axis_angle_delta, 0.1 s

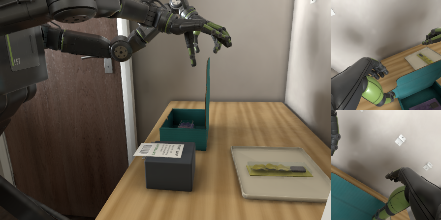R 672 -4 295, 48 -10 -87, 85 -17 49, 96, tips 15 -12 123, 21 101 126, 4 106 125, -13 107 122, -28 104 102. L 684 171 298, -4 -38 -92, -98 19 -4, 48, tips 15 -15 124, 21 -78 125, 4 -78 125, -12 -79 122, -27 -81 109. Base. Camera 551 -797 347, -3 96 -28, 100 2 -3

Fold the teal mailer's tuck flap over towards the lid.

right position: 0.7 1.2 0.1; rotation: -0.40 -0.81 0.42 1.2; thumb: 0.0 0.0 0.1; index: 0.0 0.4 -0.2; middle: 0.0 0.0 0.0; ring: 0.0 -0.1 0.0; little: 0.0 0.0 0.0
left position: 0.7 -1.3 -0.1; rotation: 0.12 -0.72 0.68 0.5; gripper: 4.8; thumb: 0.0 0.1 0.0; index: 0.0 -0.1 0.0; middle: 0.0 0.0 0.0; ring: 0.0 0.0 0.0; little: 0.0 0.0 0.0
base: 0.0 0.0 0.0
